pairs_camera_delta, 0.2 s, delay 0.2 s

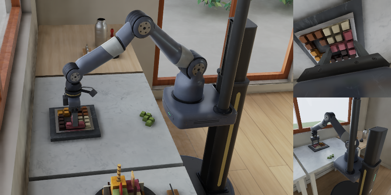R -313 91 1668, -6 85 52, 24 52 -82, 71. Base. Camera 1836, 6 -85 -52

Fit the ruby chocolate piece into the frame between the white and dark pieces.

position x=-2 y=+4 z=+3 grip=-5 | base forward=+0 left=+0 turn_left=+0.0
